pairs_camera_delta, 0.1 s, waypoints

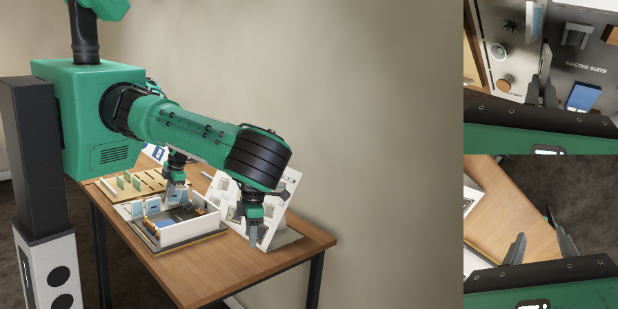R 56 243 1132, -3 94 33, 10 34 -94, 52. L -246 154 1511, -27 88 40, 53 48 -70, 7. Base. Camera 757, 3 -94 -33

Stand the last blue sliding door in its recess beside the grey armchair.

R: position x=+0 y=+0 z=+0 rotation rx=+0.3 ry=+0.4 rz=+0.5 | L: position x=-3 y=+13 z=+9 rotation rx=+0.4 ry=-1.1 rz=+0.2 grip=-7 | base forward=+1 left=+0 turn_left=+0.0
